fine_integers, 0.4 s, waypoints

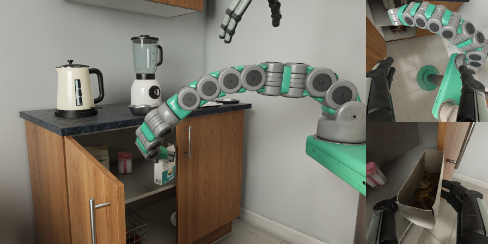R 705 -521 174, -19 -87 -45, -98 22 -1, 44, tips 0 -28 144, 12 35 146, -12 31 147. L 435 44 682, 0 -59 -81, -89 -36 27, 126, tips 0 75 145, 12 -74 147, -12 -74 147. Camera 586 780 578, 2 -98 -18, -100 -2 0
70452,-52129,17388,13384,-16807,8301,4380,0,-2819,14355,1151,3453,14641,-1152,3090,14693,43513,4378,68153,21826,-13476,4407,12610,0,7515,14544,1151,-7410,14653,-1152,-7410,14653

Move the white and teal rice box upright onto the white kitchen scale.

60241,-47324,29662,12103,-17480,7461,2917,0,223,13165,1152,979,14018,-1152,-125,13601,43510,4386,68147,21821,-13468,4425,12610,0,7515,14544,1152,-7409,14653,-1152,-7409,14653
